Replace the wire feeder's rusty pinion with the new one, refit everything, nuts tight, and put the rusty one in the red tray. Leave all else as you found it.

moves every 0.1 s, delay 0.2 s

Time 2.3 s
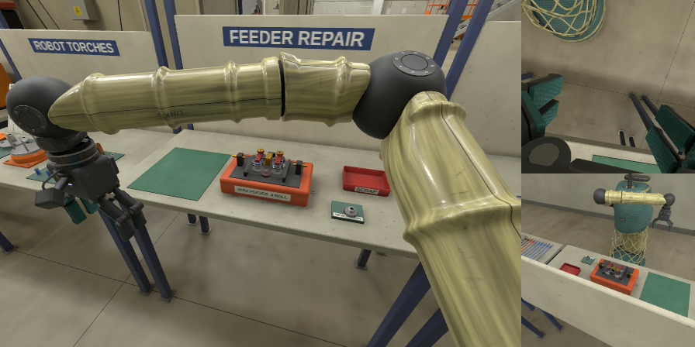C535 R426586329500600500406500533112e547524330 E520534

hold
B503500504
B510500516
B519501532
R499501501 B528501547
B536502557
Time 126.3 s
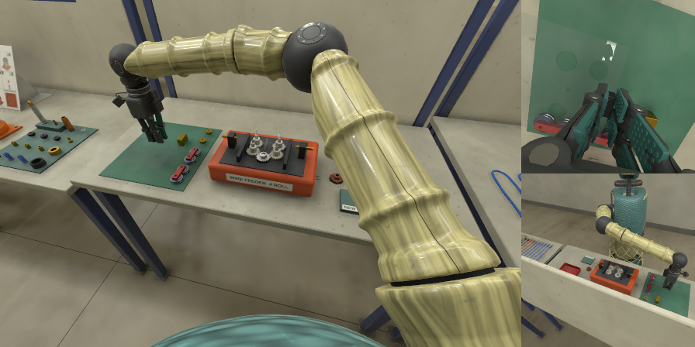C545 R417609406500600501522499597011e525537361 E493544

R546471498
R546472498
R547473497
R548476497
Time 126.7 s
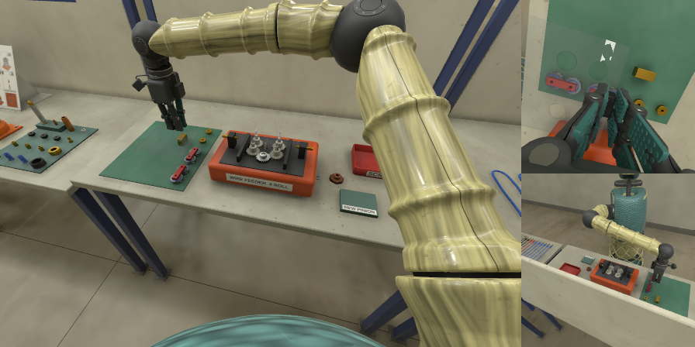C545 R436597405500600501522499598011e545527360 E493544

R550482497
R552488497
R554495497
R554499497
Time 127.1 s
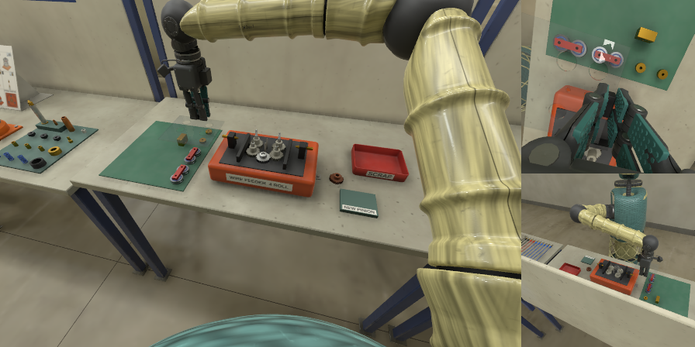C545 R457588404500600501522499598011e566521358 E493544

R554501497
R554501497
R554501497
R553501497
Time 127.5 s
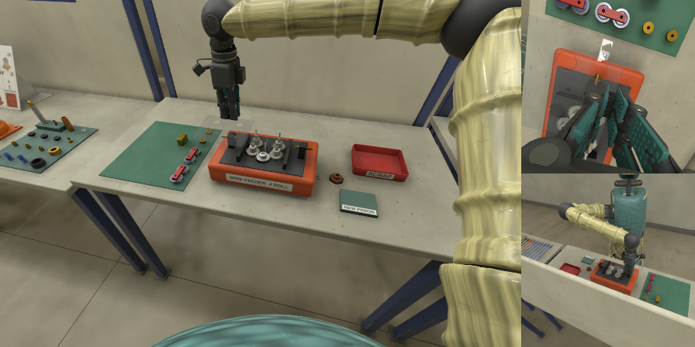C545 R480587403500600501522499598011e587520353 E493544

R548501497
R540503497
R524506499
R510509500
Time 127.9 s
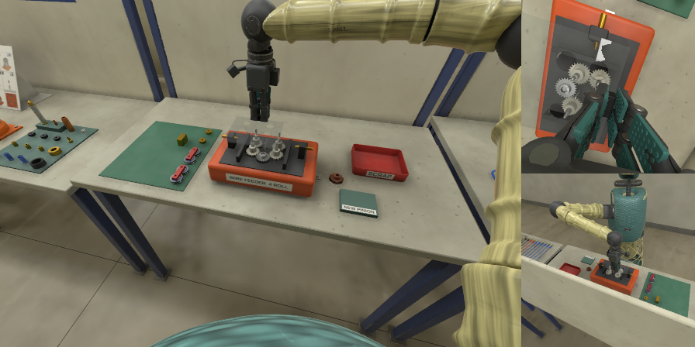C545 R502588402499600501522499597011e607521347 E493544

R502507500
hold
hold
hold
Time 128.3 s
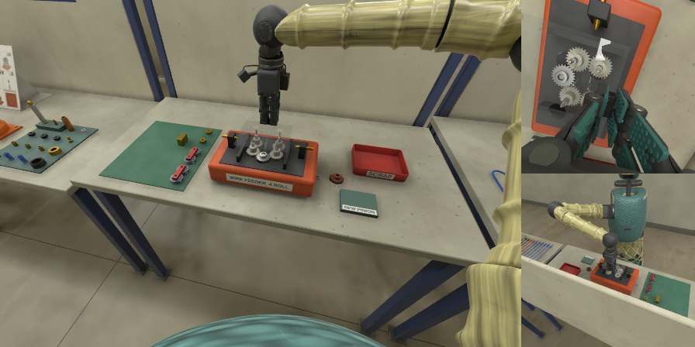C545 R506591402500600500522500598011e612523345 E493544

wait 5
R499500499
hold
R500502499
R500504499
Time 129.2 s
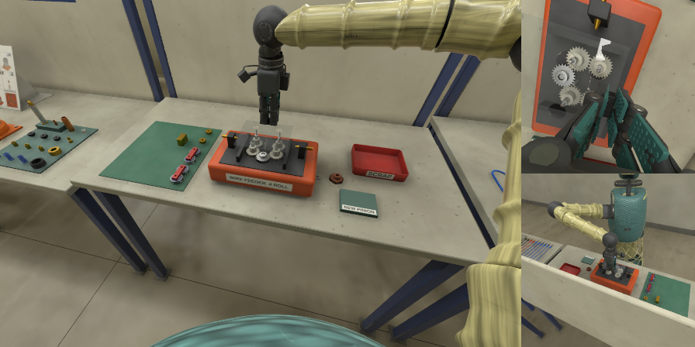C545 R506591402500600500522500597011e612523345 E493544

R500505499
R500504500
R500504500
R500504500
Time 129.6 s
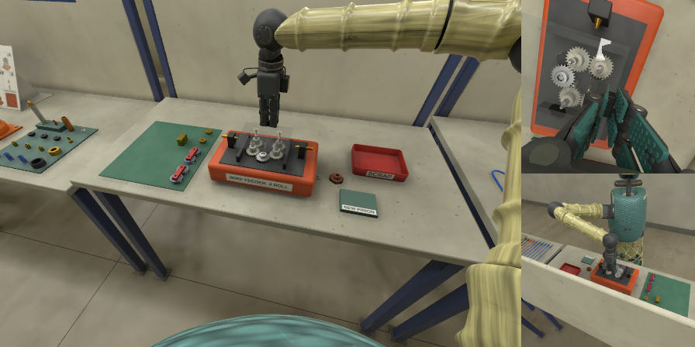C545 R506592401500600500522500597011e612524345 E493544

R499505500
R499505499
R500504499
R500504500
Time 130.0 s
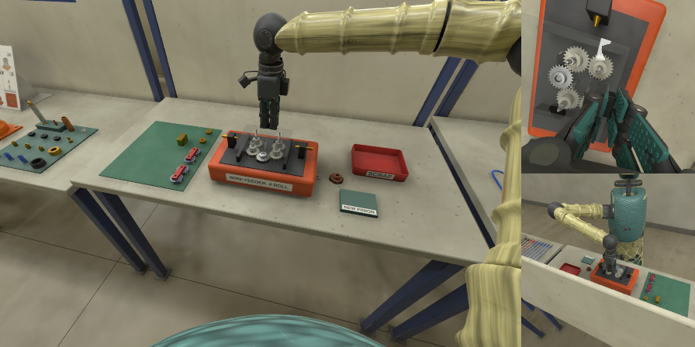C545 R506594402500600500522500597011e612525345 E493544

R500504500
R499505500
R499504500
R500504500
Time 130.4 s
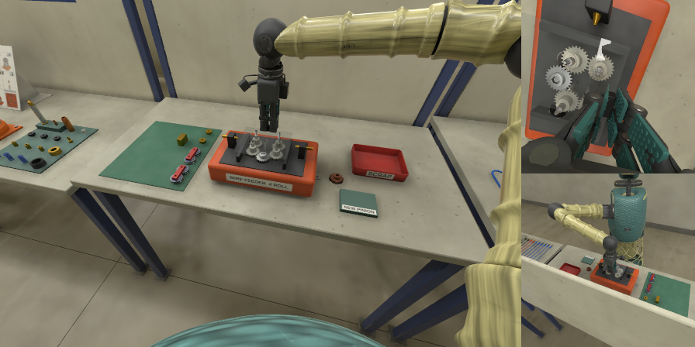C545 R506597401500600500522500597011e612525346 E493544

R499505500
R499506500
R499505499
R499504499
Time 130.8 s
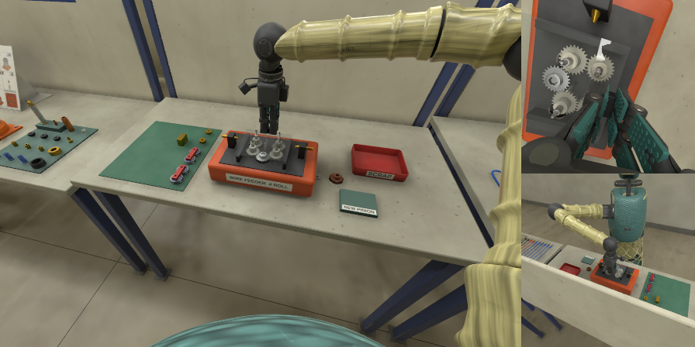C545 R506599402500600500522500598011e612526346 E493544

R499504500
R499505500
R499505500
hold
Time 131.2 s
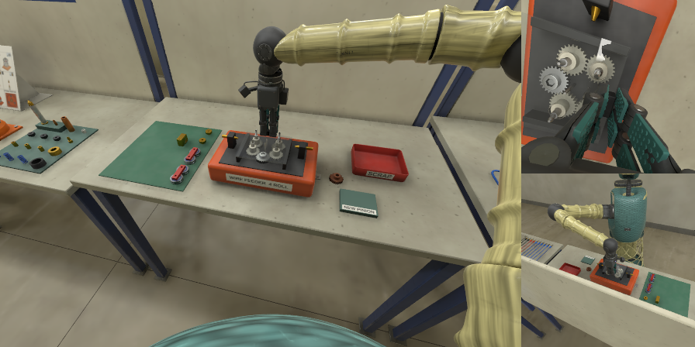C545 R506601401500600500522500598011e612527346 E493544

R499499500
hold
hold
hold
